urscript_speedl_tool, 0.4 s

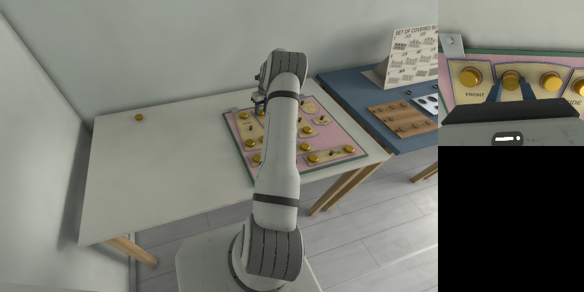R 213 688 770, 0 100 -1, 92 0 39, 37. Base. Camera 718, 0 78 62, 100 0 0

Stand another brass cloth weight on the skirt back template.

speedl(in_tool([0.000, -0.001, 0.003, 0.00, 0.00, 0.00]), a=5)
rq_move(139)
set_base([0.000, 0.000, 0.000])
